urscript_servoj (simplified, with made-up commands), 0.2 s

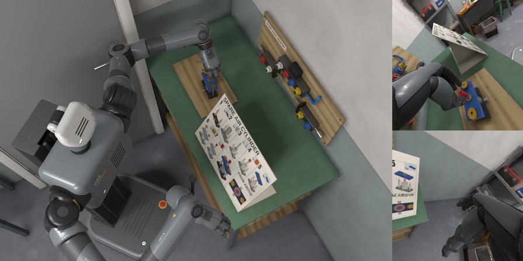R joints 72 47 -59 112 -130 89 -105, 505 2 296, 0 0 -100, 100 0 0, 96, tips 17 -13 122, 29 106 124, 6 107 125, -18 107 121. L joints -43 51 49 93 101 -84 -75, 216 639 158, 0 1 -100, -80 60 0, 24, tips 17 -26 124, 25 -67 125, 6 -67 125, -13 -40 66. Torso joints 731. Camera 621 -265 1745, -20 35 -91, 91 41 -4
right: servoj([1.2493, 0.8129, -1.0349, 1.9498, -2.2668, 1.5605, -1.8366])
right: rq_move(0)
right: set_thumb([0.017, -0.013, 0.122])
right: set_index([0.029, 0.106, 0.124])
right: set_middle([0.006, 0.107, 0.125])
right: set_ring([-0.018, 0.107, 0.121])
left: servoj([-0.7434, 0.8825, 0.8476, 1.6207, 1.7543, -1.4577, -1.3132])
left: rq_move(190)
left: set_thumb([0.017, -0.026, 0.124])
left: set_index([0.025, -0.067, 0.125])
left: set_middle([0.006, -0.067, 0.125])
left: set_ring([-0.013, -0.040, 0.066])
set_torso([0.731])

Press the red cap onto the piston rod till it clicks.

left: servoj([-0.7452, 0.8838, 0.8519, 1.6227, 1.7567, -1.4614, -1.3098])
left: set_index([0.026, -0.068, 0.125])
left: set_middle([0.006, -0.068, 0.125])
